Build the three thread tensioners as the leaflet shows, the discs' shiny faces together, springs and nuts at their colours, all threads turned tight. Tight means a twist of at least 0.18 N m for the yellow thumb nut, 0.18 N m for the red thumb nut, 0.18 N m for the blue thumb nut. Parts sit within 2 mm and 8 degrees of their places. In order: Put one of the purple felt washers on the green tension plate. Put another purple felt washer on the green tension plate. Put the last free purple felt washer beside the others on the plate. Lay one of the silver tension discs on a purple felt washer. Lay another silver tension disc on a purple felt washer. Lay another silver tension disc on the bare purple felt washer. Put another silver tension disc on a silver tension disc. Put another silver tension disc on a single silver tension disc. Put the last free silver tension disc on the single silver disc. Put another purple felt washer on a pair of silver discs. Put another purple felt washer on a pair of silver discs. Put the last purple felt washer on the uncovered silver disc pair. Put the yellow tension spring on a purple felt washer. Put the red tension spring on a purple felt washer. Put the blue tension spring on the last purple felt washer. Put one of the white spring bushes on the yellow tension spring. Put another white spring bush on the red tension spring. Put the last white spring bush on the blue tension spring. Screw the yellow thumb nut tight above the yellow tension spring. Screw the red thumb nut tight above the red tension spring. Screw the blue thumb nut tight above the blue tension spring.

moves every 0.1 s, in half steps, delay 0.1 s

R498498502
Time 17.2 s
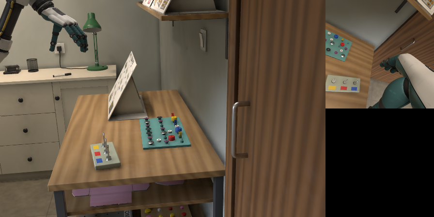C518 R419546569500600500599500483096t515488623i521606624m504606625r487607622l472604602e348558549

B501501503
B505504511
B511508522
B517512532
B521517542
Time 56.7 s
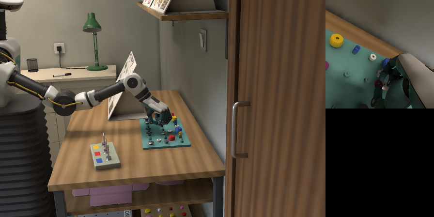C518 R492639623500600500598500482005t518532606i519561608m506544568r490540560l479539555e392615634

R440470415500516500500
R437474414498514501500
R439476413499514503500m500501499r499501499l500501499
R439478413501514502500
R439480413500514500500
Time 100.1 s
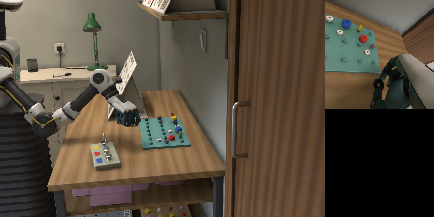C518 R461631597500600500589500455009t517529607i518563608m506544565r490541558l478541553e375631613

R436488406500506500500
R440494412500508500500
R450500432500508500500
R465502456
R482500478500502500500
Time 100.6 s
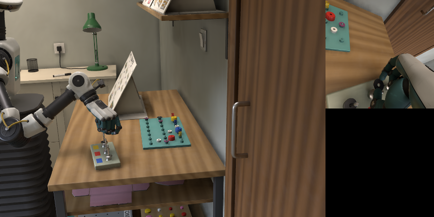C518 R445629574500600500586500449010t517529607i518563608m506545564r490542557l478541553e355623578

R494498494
hold
hold
R498500501
R497506499
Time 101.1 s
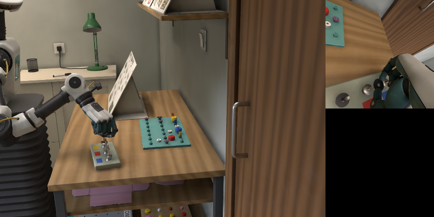C518 R443630571500600500586500448010t517529607i518563608m506545564r490542557l478541553e351619572

R498510501
R498510501
hold
hold
hold
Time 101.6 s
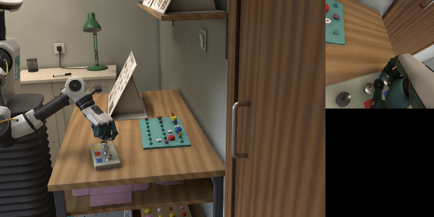C518 R443633571500600500586500448010t517529607i518563608m506545564r490542557l478541553e350620572

R499510503
R499524503
R497532502
R497532502
R498524501
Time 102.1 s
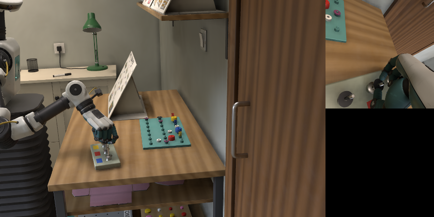C518 R443637571500600500586500448010t517529607i518563608m506545564r490542557l478541553e348622573

R498514501
hold
hold
R499496503
hold
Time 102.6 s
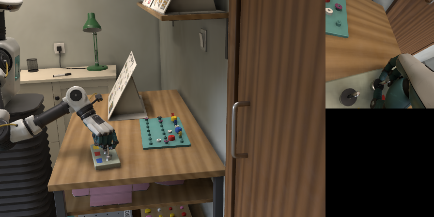C518 R443642571500600500586500448010t517529607i518563608m506545564r490542557l478541553e347624574

Rt500503498i501496498
R498494501t500501499i500499499
Rt500499500i500501500
Rt500496500i500503500
R498492504t499494500i499505500
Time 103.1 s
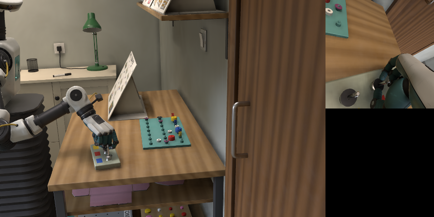C518 R443641571500600500586500448010t518529607i518564608m506545564r490542557l478541553e347624574

R499480503t499494501i499507500m500499504r500500503l500499502
R498464501t499497500m500500506r500499504l500499504
R498450501m500500506
R499442503t500500499m500500506l500500503
R503450505500490500500r500500502
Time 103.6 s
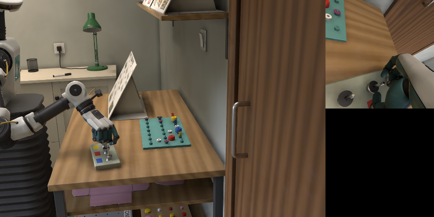C518 R443635571500600500586500448020t516523607i517571608m506544569r490541561l478540556e349621573

R508466509501480502500m500499503l500500502
R517478515500472500500r500500502
R524486520500466500500m500500501r500500502
R532494525500464500500r500500502l501500501
R537500529500464500500r500500502
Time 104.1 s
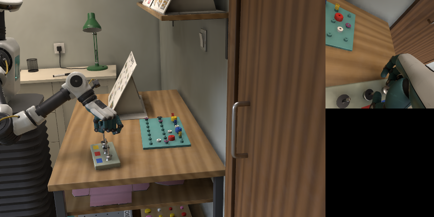C518 R447628573500600500594500466019t517523606i517571608m506543574r490541564l478540558e353618571

R541506531500464500500l501499501
R544510532499464498500
R546514535501464497500
R544516536502464499500
R542516533500466500500
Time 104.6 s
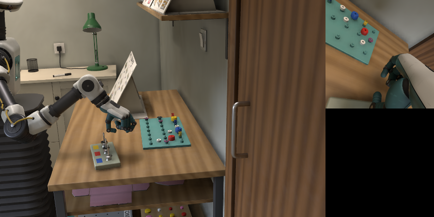C518 R458631581500600500600500499020t517523606i517571608m506544574r490541566l479539560e364622582

R541516531499466498500
R540518529499464498500
R533518526499466498500
R523514521499472498500
R514508515499482498500
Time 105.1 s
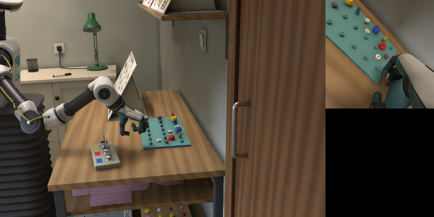C518 R469636589499600500595501530020t517523606i517571608m506544574r490541566l479539560e376620593

R505502508502492499500
hold
hold
hold
hold
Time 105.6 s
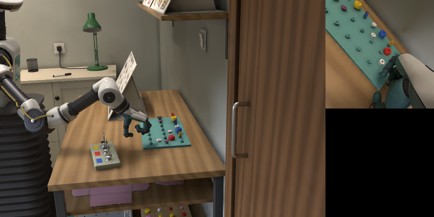C518 R471638591500600501592500538020t517523606i517571608m506544574r490541566l479539560e378619595

B499498507
B498494520
B498490534
B497486548
B496483558
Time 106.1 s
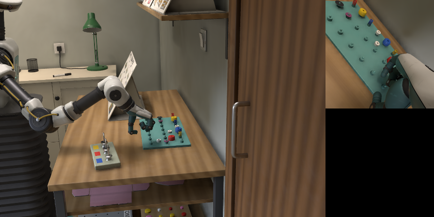C518 R477638600500600500589500545020t517523606i517571608m506544574r490541566l479539560e382619596

B495481567
B495480572
B495478575
B495478574
B495480571
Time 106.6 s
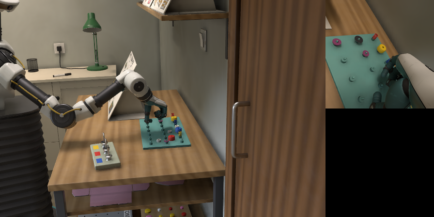C518 R490638635500600500575500566020t517523606i517571608m506544574r490541566l479539560e398619607

B496482564
B496485554
B497488543
B498491530
B499496514
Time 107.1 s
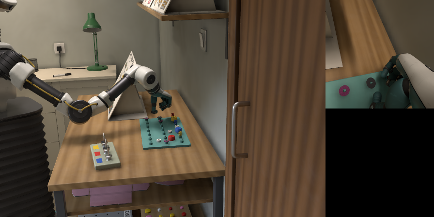C518 R493638664500600500560500580020t517523606i517571608m506544574r490541566l479539560e410619619

hold
hold
hold
hold
hold
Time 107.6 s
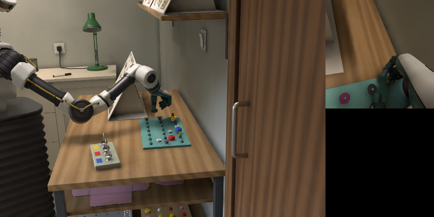C518 R493638666500600500559500581020t517523606i517571608m506544574r490541566l479539560e411619621

R498498498
R498502496
R498504496
hold
hold
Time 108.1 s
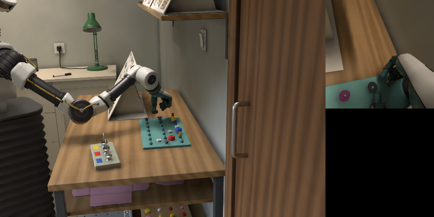C518 R494639665500600500559500581020t517523606i517571608m506544574r490541566l479539560e411620620

R498496500
hold
R498506500
R498522500
R498532500
R498528500
R498516500
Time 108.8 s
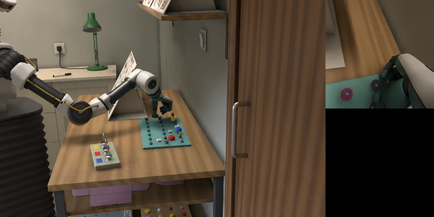C518 R494645665500600500559500581020t517523606i517571608m506544574r490541566l479539560e410621620

hold
hold
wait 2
R496496502
hold
hold
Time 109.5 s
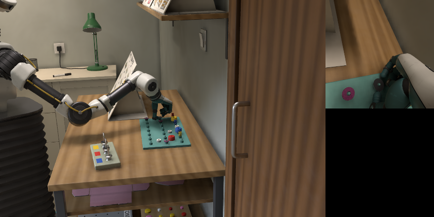C518 R494646666500600500559500581020t517523606i517571608m506544574r490541566l479539560e409622620

hold
Rt501505500i501495500
hold
Ri501495500
Rt500502500i500495500
Rt500501500i500495500
Rt499497500i500497500
